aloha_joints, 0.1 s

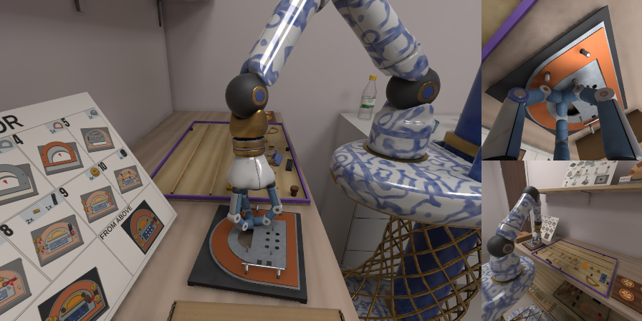R joints -9 41 27 103 -12 39 -73, 449 269 19, -7 15 -99, -37 91 17, 0, tips 0 -7 132, 7 4 132, -8 5 133. Torso joints 550. Base. Camera 451 669 348, 5 -90 -42, -100 -6 1
[-0.161, 0.711, 0.468, 1.801, -0.207, 0.678, -1.274, 0.00, 0.000, -0.007, 0.132, 0.007, 0.004, 0.132, -0.008, 0.005, 0.133, 0.550, 0.000, 0.000, 0.000]

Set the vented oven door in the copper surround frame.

[-0.158, 0.714, 0.469, 1.801, -0.206, 0.677, -1.276, 0.04, 0.000, -0.011, 0.132, 0.009, 0.006, 0.132, -0.010, 0.006, 0.133, 0.550, 0.000, 0.000, 0.000]
